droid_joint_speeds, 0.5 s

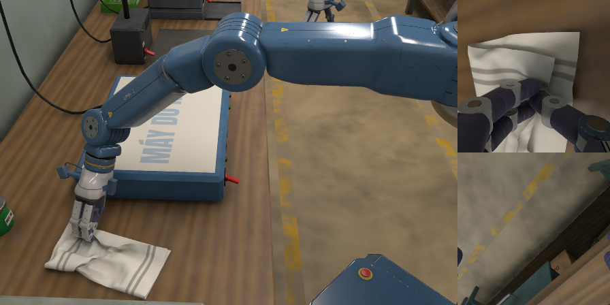R joints 117 0 66 0 -50 -90, 658 -225 942, 0 0 -100, 0 100 0, 126, tips 0 -75 146, 12 74 147, -12 74 147. L joints 94 36 44 -40 -45 113, 540 662 827, -12 44 -89, 49 -76 -44, 0, tips 0 5 147, 12 -3 148, -12 -5 148. Torso joints 781. Camera -88 850 1549, 55 -52 -65, -68 -73 1

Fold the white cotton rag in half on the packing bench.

[0.00, 0.00, 0.01, 0.00, 0.00, 0.00, 0.00, 0.000, 0.000, 0.000, 0.000, 0.000, 0.000, 0.000, 0.000, 0.000, 0.18, 0.03, 0.35, -0.25, 0.04, 0.23, 1.00, 0.000, -0.039, -0.027, 0.000, 0.030, -0.019, 0.000, 0.030, -0.018, 0.000]
